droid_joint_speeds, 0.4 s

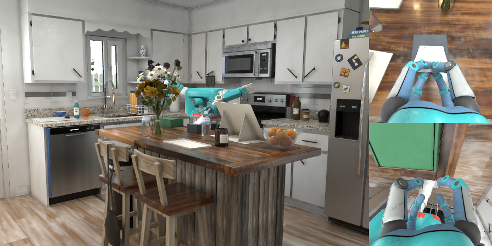R joints 125 67 -111 117 -54 60 16, 390 -178 1122, 1 20 -98, -74 -66 -14, 40, tips 0 -27 123, 27 0 123, 0 26 123, -26 0 123. L joints 63 101 -75 123 -135 32 20, 507 425 1061, 79 -8 -61, 37 -74 56, 0, tips 0 7 121, 7 0 121, 0 -6 122, -7 0 121. Torso joints 489. Base. Camera 2560 2239 1340, -70 -70 -12, -71 71 0

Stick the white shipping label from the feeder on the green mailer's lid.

[-0.01, 0.00, 0.00, -0.01, 0.00, 0.00, 0.00, 0.68, 0.000, 0.000, 0.000, 0.000, 0.000, 0.000, 0.000, 0.000, 0.000, 0.000, 0.000, 0.000, 0.32, 0.02, 0.07, 0.26, 0.33, 0.43, -0.05, 1.00, 0.000, 0.000, 0.000, 0.000, 0.000, 0.000, 0.000, 0.000, 0.000, 0.000, 0.000, 0.000, 0.001, 0.000, 0.000, 0.000]
